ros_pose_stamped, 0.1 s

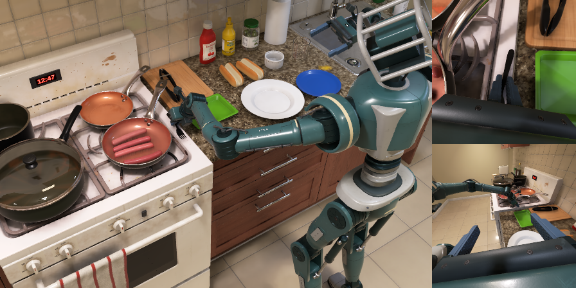R 395 -56 1264, 14 94 -31, 98 -9 16, 110. L 610 456 953, 55 14 -82, -7 -97 -21, 11. Camera -716 1143 2272, 60 -40 -69, -54 -84 2
right_pose: {position: {x: 0.3955, y: -0.0561, z: 1.2636}, orientation: {x: -0.567, y: -0.579, z: -0.474, w: 0.344}}
right_gripper: {position: 0.1100}
left_pose: {position: {x: 0.6103, y: 0.4565, z: 0.9527}, orientation: {x: -0.952, y: 0.065, z: -0.284, w: 0.093}}
left_gripper: {position: 0.0111}

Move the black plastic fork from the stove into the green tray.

right_pose: {position: {x: 0.3952, y: -0.0561, z: 1.2636}, orientation: {x: -0.567, y: -0.579, z: -0.474, w: 0.344}}
left_pose: {position: {x: 0.6104, y: 0.4564, z: 0.9517}, orientation: {x: -0.952, y: 0.065, z: -0.284, w: 0.093}}
left_gripper: {position: 0.0001}
